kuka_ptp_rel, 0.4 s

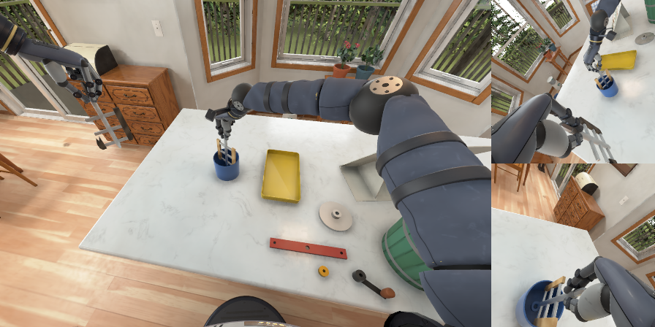R joints 100 6 -115 64 93 -38 26, 672 55 223, 1 0 -100, 81 58 0, 2, tips 16 37 124, 24 54 125, 5 54 125, -10 43 56, -22 42 51. L joints 97 57 -68 63 107 -90 -41, 596 392 427, 0 0 -100, -60 80 0, 1, tips 16 -37 124, 24 -50 126, 8 -56 126, -10 -43 56, -22 -42 51. Torso joints 874. Base. Head -2 48. Camera 130 -2 664, 67 -2 -74, -4 -100 0

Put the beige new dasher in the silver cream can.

R: PTP_REL {A1 7.50, A2 5.18, A3 3.56, A4 5.14, A5 4.59, A6 -6.45, A7 -2.74}
R: GRIP(0.4)
L: PTP_REL {A1 0.13, A2 -0.13, A3 -0.02, A4 0.02, A5 -0.07, A6 -0.06, A7 0.18}
L: GRIP(0.0)
L: SET_middle({middle_x -0.5, middle_y 0.8, middle_z -1.1})
